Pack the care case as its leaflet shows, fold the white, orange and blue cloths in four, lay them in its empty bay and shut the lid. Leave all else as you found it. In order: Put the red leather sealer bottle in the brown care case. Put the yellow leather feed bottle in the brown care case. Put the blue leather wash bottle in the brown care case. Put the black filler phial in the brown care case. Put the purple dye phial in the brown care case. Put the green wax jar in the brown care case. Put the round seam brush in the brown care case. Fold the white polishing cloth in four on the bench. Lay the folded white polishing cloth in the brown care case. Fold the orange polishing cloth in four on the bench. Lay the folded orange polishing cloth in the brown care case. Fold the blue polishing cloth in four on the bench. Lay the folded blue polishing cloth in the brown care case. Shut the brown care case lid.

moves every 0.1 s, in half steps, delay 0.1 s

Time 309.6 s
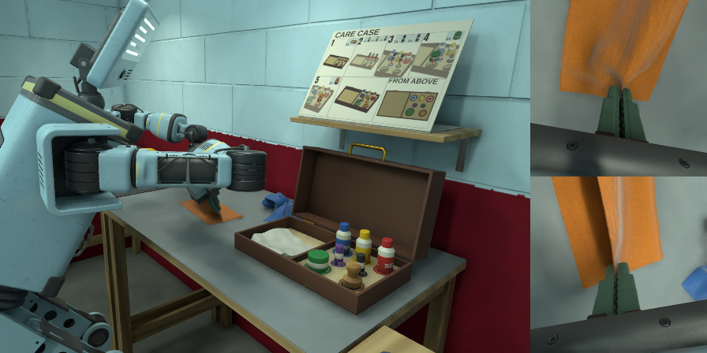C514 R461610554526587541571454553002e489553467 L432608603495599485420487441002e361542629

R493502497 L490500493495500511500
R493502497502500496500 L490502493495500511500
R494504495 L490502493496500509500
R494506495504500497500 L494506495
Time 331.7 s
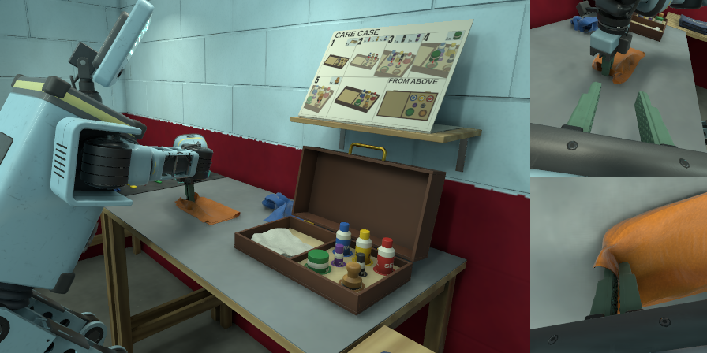C514 R430619599510599490566486426004e448562530 L383589620583524449448500415041e274550612

R501504498
hold
hold
R501498498
R502490496
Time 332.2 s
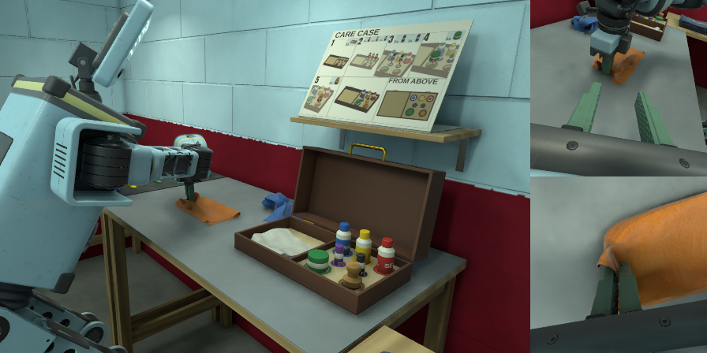C514 R430619599510599490566486427004e448562530 L383589620583524449448500415041e274550612

R504476497
R504466495
R506460492503498504500
R509458491
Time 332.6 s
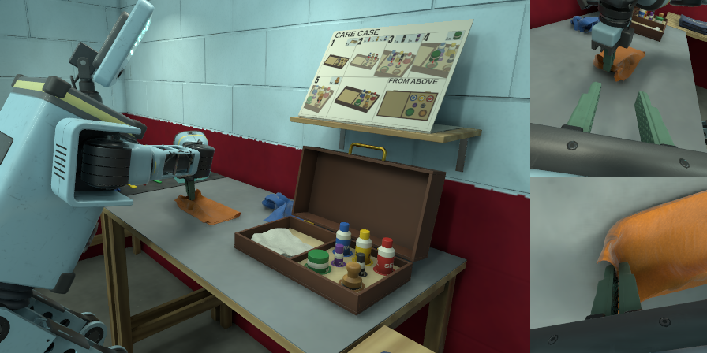C514 R431613598510599490566486427004e451559529 L383589620583524449448500415041e274550612

R512462488503500504500
R514464485505500504500
R517468479506500505500
R517472477507500508500
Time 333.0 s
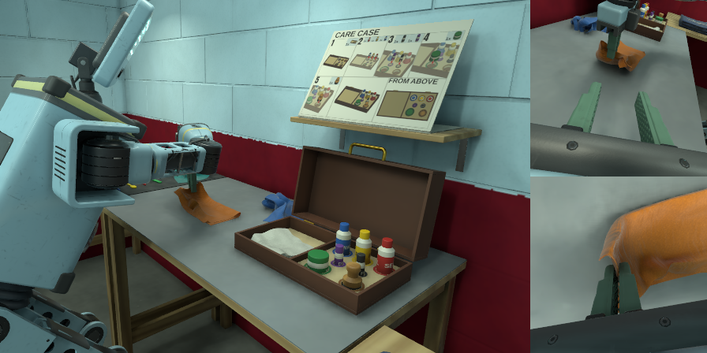C514 R434605595507600493567490427004e458556525 L383589620583524449448500415041e274550612

R520474476509500509500
R519478478507500508500
R514484485506500505500
R507492490503500504500
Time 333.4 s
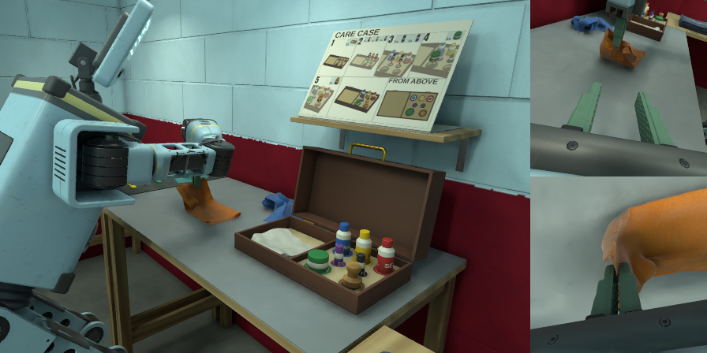C514 R438600590501600499567498426004e467556519 L383589620583524449448500415041e274550612

R503496495
hold
hold
hold
